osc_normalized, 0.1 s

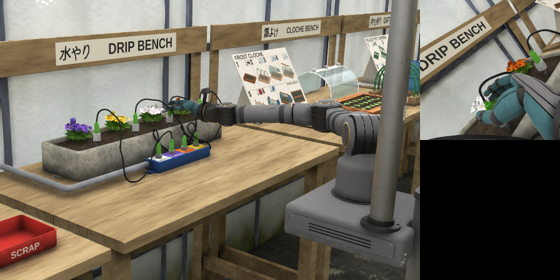R 773 -66 152, 79 60 -8, 60 -80 -3, 29, tips 12 19 105, 20 60 105, 5 60 105. Base. Camera -525 1420 580, 58 -77 -26, -79 -61 3

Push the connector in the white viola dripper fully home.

[-0.072, -0.053, 0.013, 0.000, 0.000, 0.000, 0.30, 0.000, 0.000, 0.000, 0.000, 0.000, 0.000, 0.000, 0.000, 0.000, 0.000, 0.000, 0.000]
